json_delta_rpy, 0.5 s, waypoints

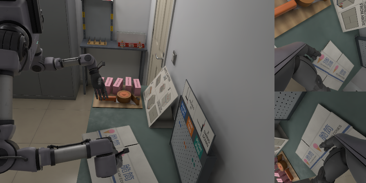R 393 -306 1061, 5 99 -14, 34 -15 -93, 96, tips 15 -12 123, 26 105 124, 5 106 125, -16 106 122, -40 102 103. L 395 176 1062, 5 -99 -13, -34 -14 93, 96, tips 15 12 123, 26 -105 124, 5 -106 125, -16 -106 122, -40 -102 103. Base. Camera 271 -971 1803, 25 81 -53, 97 -24 8

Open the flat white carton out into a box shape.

{"right": {"position": {"x": 0.5, "y": 0.3, "z": 0.2}, "ring": {"ring_x": 0.0, "ring_y": -0.1, "ring_z": 0.0}}, "left": {"position": {"x": 0.6, "y": 0.3, "z": 0.2}, "middle": {"middle_x": 0.0, "middle_y": 0.1, "middle_z": 0.0}}, "base": {"forward": 4.9, "left": -117.7, "turn_left": 5.7}}
